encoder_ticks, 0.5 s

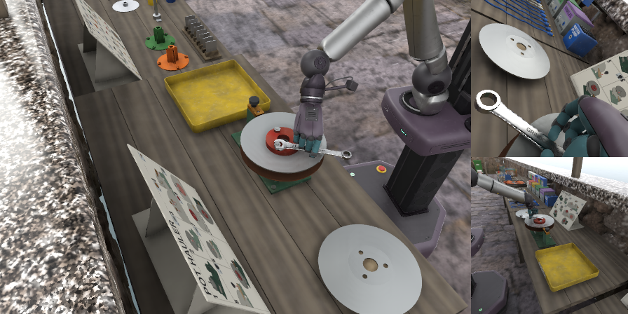R joints 17 29 35 92 27 44 -75, 543 194 908, 2 6 -100, 33 94 6, 5, tips 18 32 106, 18 60 108, 7 45 62, -10 43 56, -22 42 50. Torso joints 536. Base. Camera 917 863 1674, -16 -66 -73, -97 22 1
2245,2375,2447,3098,2351,2553,1191,5,18,32,106,18,60,108,7,45,62,-10,43,56,-22,42,50,536,0,0,2048

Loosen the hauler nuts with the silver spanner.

2250,2311,2452,3116,2365,2569,1235,2,17,33,105,18,56,106,7,44,66,-10,42,58,-21,41,53,536,0,0,2048
